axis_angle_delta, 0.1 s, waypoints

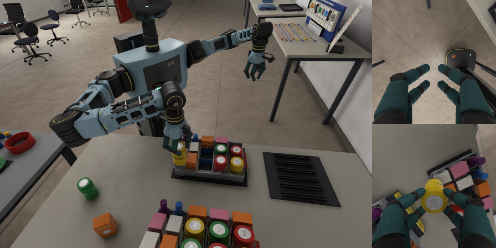R 418 -167 192, -2 0 -100, -25 97 1, 30, tips 19 -22 130, 19 24 131, -19 22 130, -19 -21 130. L 332 402 230, 0 0 -100, -10 -100 0, 14, tips 18 15 131, 19 -15 131, -19 -16 131, -19 15 131. Base. Camera 810 -420 703, -60 45 -66, 64 76 -6

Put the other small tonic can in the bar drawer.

right position: 0.8 10.1 0.1; rotation: 0.06 0.00 1.00 19.4; gripper: 1.5; thumb: -0.1 2.1 -0.8; index: 0.0 -3.5 -1.7; middle: 0.0 -3.2 -1.6; ring: 0.0 3.1 -1.5
left position: 0.0 0.0 0.0; rotation: 0.94 0.34 0.05 0.7; gripper: 1.5; thumb: 0.0 0.0 -0.1; index: 0.0 0.0 0.0; middle: 0.0 0.0 0.0; ring: 0.0 0.0 0.0
base: 0.0 0.0 0.1
